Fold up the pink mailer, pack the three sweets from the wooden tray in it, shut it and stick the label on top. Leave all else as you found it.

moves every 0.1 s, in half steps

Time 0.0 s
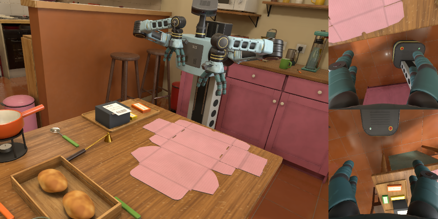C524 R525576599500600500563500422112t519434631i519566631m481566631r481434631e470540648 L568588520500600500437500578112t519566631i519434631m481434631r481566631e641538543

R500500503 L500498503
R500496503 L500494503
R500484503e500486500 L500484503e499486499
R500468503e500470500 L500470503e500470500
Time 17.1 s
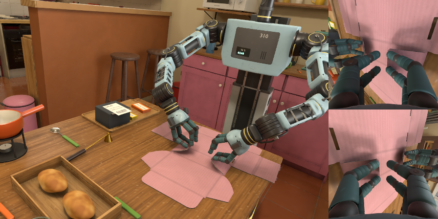C524 R540623446556574463561433458013t518485630i519514630m481514631r481486630e519560540 L561623432445574538561567458011t518514630i519486630m481486630r481514630e655564450

R508532497 L495532509
R500502503 L501502501t500503501r500502501
R496476507i500501500m500501500 L507474498i500499500m500499500
R489454509t500497502r500497501 L512454492t501504501r500503501e523482481
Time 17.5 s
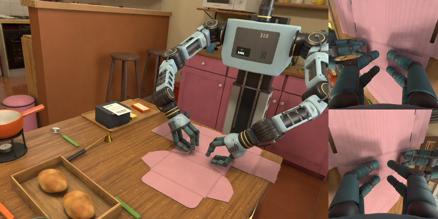C524 R540625446556574462561433458015t518485631i519516631m481516631r481485631e520561539 L560625432445574538561567458015t518515631i519484631m481485631r481515631e654565451

R485436513 L517436491
R476428524t500498501 L531428487r500501500
R461422540e458464540 L550422478t500501500
R450430560t500501499 L574428475t500499500
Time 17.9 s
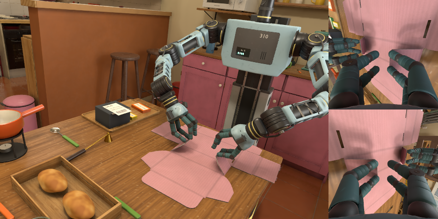C524 R536614449555574462561433458018t518482632i519516631m481516631r481484631e514557545 L565614430445575537562567458017t519518631i519484631m481484631r481516631e661561447

R450446584 L597448483
R458472602 L612472496
R468494615 L618494510
R483512620 L617514526
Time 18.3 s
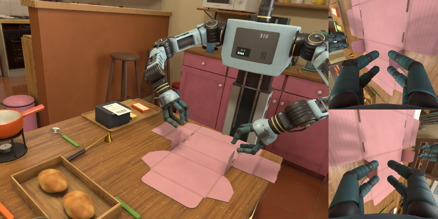C524 R528608464555574462561433458016t518484631i519516631m481516631r481484631e507553561 L582608428444575537562567458016t519517631i519484631m481484631r481516631e678558447

R500526619 L612528543
R518536617 L603536559e599482528
R533542612 L594542572
R543546610 L587546580
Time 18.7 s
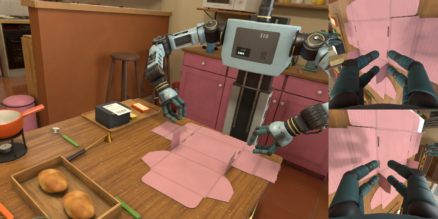C524 R530613483555574462561433458016t518484631i519516631m481516631r481484631e505551578 L599613436444575537562567458016t519517631i519484631m481484631r481516631e696555451

R547546608 L584548582
R549546607e506472573 L583548584
R549546607 L583548584
R541538589 L568538570
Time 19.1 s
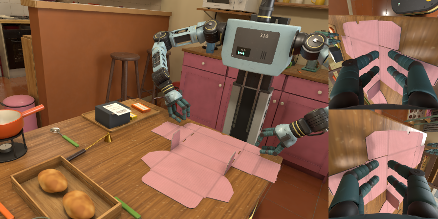C524 R537621501555574462561433458016t518484631i519516631m481516631r481484631e506547592 L613621450444574537561567458016t519517631i519484631m481484631r481516631e708551458

R527522557 L542522543
hold
L506504505
hold
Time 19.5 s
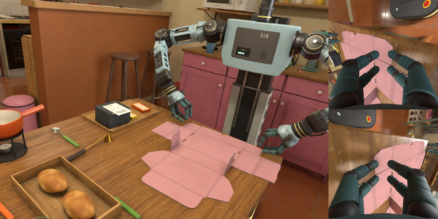C524 R540624508555574462561433458016t518484631i519516631m481516631r481484631e507545596 L618624455445574537561567458016t519517631i519484631m481484631r481516631e712548460

hold
L501498501
hold
hold
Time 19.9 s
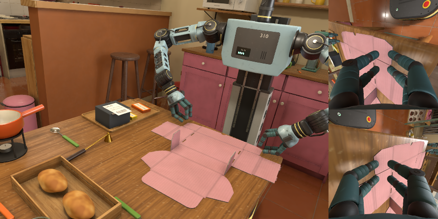C524 R540624508555574462561433458016t518484631i519516631m481516631r481484631e507545596 L618624455445574538561567458016t519517631i519484631m481484631r481516631e712548460

hold
hold
R503516503 L500518503
R506532503 L499532504
R510532498 L495532506
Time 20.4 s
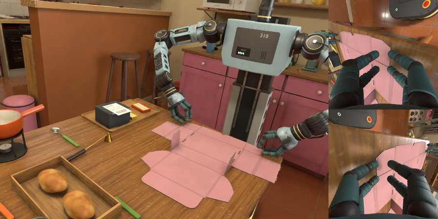C524 R541627508556574462561433458016t518484631i519516631m481516631r481484631e507546595 L618627456445574538561567458016t519517631i519484631m481484631r481516631e711550460

R513518495 L490518508
R512506492 L489506509
R512498492 L491500510t499500500
R510490495 L492492509
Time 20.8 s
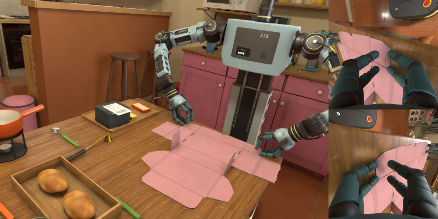C524 R542628507555574462561433458017t518483631i519516631m481516631r481483631e507548594 L616628456445575537562567458016t519516631i519484631m481484631r481516631e710552459

R508482497r500501500 L493484507
R510474495 L493474507
R511466494 L492464509
R517458491t500503499r500504499 L486458512t500497499r500497499
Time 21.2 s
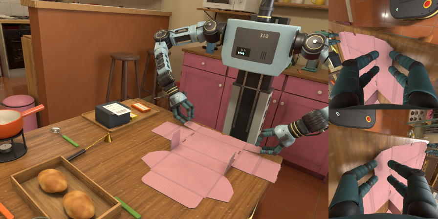C524 R543624507555575463562434458019t518481632i519516631m481516631r481481632e507547594 L616624457445575537562566458019t518519632i519484631m481484631r481519632e711550459

R522454488t500504499r500505499 L480454517t500496499r500496499
R530454482t500505499 L471456523t500495499r500495499
R539458476t500506499r500506499 L463458529t500494499r500494499
R545466471r500506499 L455466535t500494499r500494499
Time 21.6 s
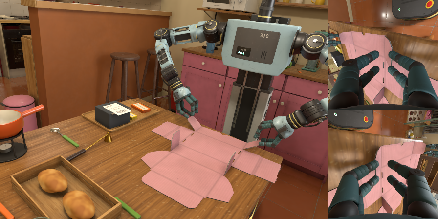C524 R547616504554575463562434458014t518486630i519516631m481516631r481485630e506545594 L612616459446575537562566457015t518516631i519484631m481484631r481516631e711548459

R551476468 L449474538t500495499r500495499
R551486468t501500501 L448486539
R551492468t501496502r500497502 L448494539r500503502e471526487
R554500465t501493503r500494503e497524459 L447502541t500506503r500506503
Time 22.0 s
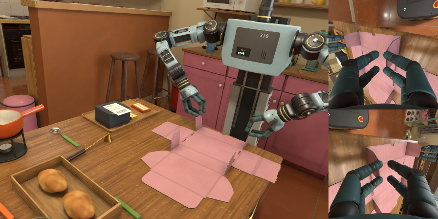C524 R555612499555574462562433458008t519492629i519516631m481516631r481492629e506547590 L604613465445575537562566458007t518507628i519484631m481484631r481507628e707551457

R558510463t500491503r500492503 L445508542t500509504r500509504
R559522462t500490503r500490503 L445520542t500511504r500511504
R558534463t500488503r500489503 L447532541t500512504r500512504
R550544469t500487504r500487504 L454542536t501513504r500513504
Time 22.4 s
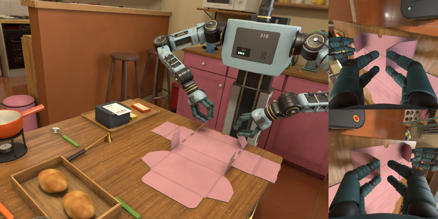C524 R564616492555574462561433458016t519484631i519516631m481516631r481485631e506553582 L594616471445574538561567458016t518517632i519484631m481484631r481515631e700558455

R544548473t500494502r500490503 L459546530t500505501r500510502
R532554480t500501500r500496501 L470552524t500499500r500503501
R522556488r500502499 L481556518t500497499r500498499
R513542495t500503499r500504499 L491542510t500497499
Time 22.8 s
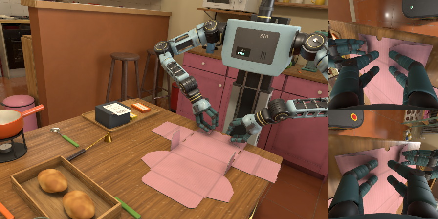C524 R569624489556574462561433458018t519482632i519516631m481516631r481480632e509560576 L590624475445574538561567458017t519518632i519484631m481484631r481520632e694564456

Rr500504499 L497524506r500496499
Rr500501500
R503504500 L499504504
R499484504r500498501 L503484500r500503501
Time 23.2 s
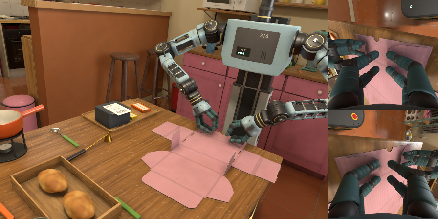C524 R569626489555574462562433458013t519487630i519516631m481516631r481487630e509561576 L589626475445575537561567458013t519513630i519484631m481484631r481513630e694565457

R493462507t500496501r500497501 L508462497t500504502r500504501
R488442510t500497501 L515442492t500504502
R481432515t500498501 L522432488t500503501r500501500
R463426523 L536426473
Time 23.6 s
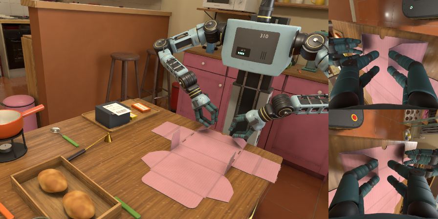C524 R568619490555574462561433458017t519483631i519516631m481516631r481484631e508557579 L591619474445575537562567458017t519517632i519484631m481484631r481516631e697561455

R438422533 L552424455t500500499
R413438542t500501499 L569436433t500498499
R396460546 L577458419
R386490539 L578490406
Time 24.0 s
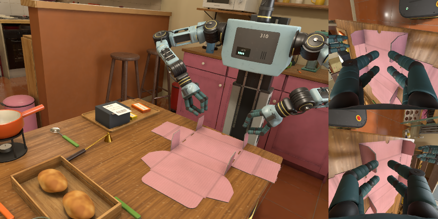C524 R552608497555574462561433458016t519484631i519516631m481516631r481484631e505547588 L603608462445575537562567458016t519516631i519484631m481484631r481516631e706551456

R380516528 L570516396
R378536516 L559536391
R379546508 L550548389
R378550503 L544552389
